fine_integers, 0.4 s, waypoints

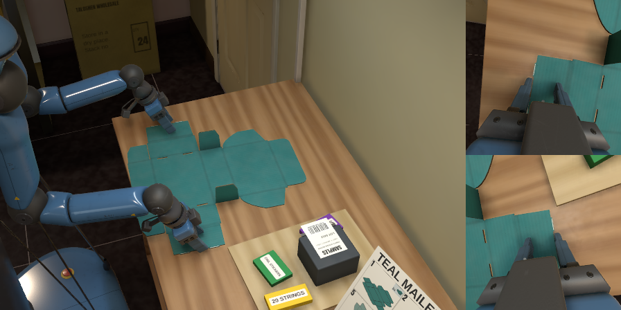R 441 -336 19, 43 -2 -90, -18 -98 -6, 46. L 535 152 18, 41 -13 -90, -19 -98 6, 46. Base. Camera 105 -1341 1331, 29 66 -69, 91 -42 -2
44138,-33595,1877,-30300,3040,-6858,4560,53501,15175,1845,29592,-2570,6559,4642,0,0,0

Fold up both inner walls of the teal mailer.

44361,-32563,5188,-30235,3067,-6867,4560,53261,13909,5066,29508,-2547,6475,4592,-6,-10,-4
